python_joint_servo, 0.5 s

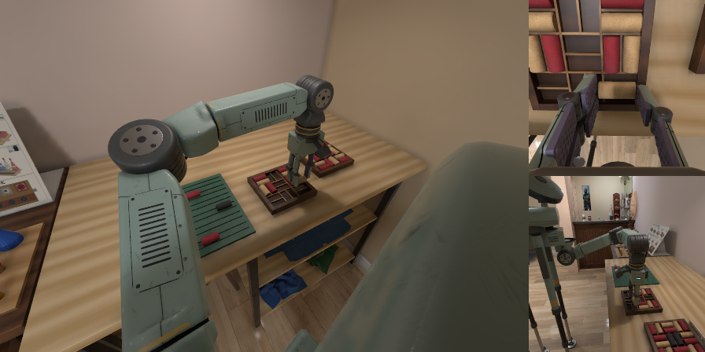R joints 14 110 86 89 70 94 90, 484 -472 69, 0 1 -100, -25 -97 -1, 43. Torso joints 596. Base. Camera 217 -59 474, 55 -53 -65, -70 -72 0
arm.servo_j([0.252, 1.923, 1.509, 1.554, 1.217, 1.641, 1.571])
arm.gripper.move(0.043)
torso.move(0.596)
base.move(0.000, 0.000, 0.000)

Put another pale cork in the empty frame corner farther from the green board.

arm.servo_j([0.261, 1.916, 1.516, 1.551, 1.226, 1.630, 1.566])
arm.gripper.move(0.039)
